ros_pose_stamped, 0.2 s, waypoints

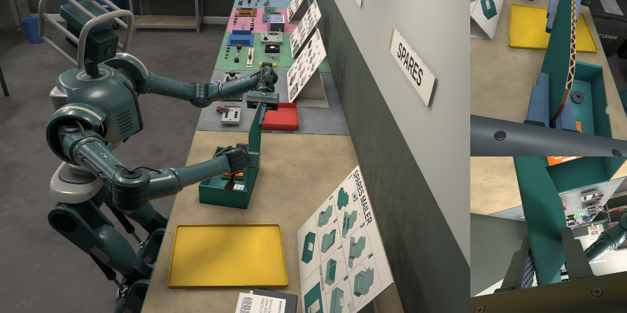R 516 -74 190, 12 87 -47, -99 14 0, 29. L 549 83 229, -12 -88 -47, -99 13 0, 3. Base. Camera 575 -1247 944, -7 84 -54, 100 8 0
right_pose: {position: {x: 0.5157, y: -0.0737, z: 0.1896}, orientation: {x: -0.564, y: 0.647, z: 0.338, w: 0.386}}
right_gripper: {position: 0.0289}
left_pose: {position: {x: 0.5495, y: 0.0832, z: 0.2285}, orientation: {x: 0.563, y: -0.646, z: 0.340, w: 0.388}}
left_gripper: {position: 0.0027}
base: {forward: 0.0000, left: 0.0000, turn_left: 0.000}

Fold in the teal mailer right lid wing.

right_pose: {position: {x: 0.5255, y: -0.0639, z: 0.1895}, orientation: {x: -0.561, y: 0.648, z: 0.342, w: 0.385}}
right_gripper: {position: 0.0000}
left_pose: {position: {x: 0.5500, y: 0.0827, z: 0.2235}, orientation: {x: 0.565, y: -0.644, z: 0.341, w: 0.388}}
left_gripper: {position: 0.0003}
base: {forward: -0.0001, left: 0.0000, turn_left: 0.000}
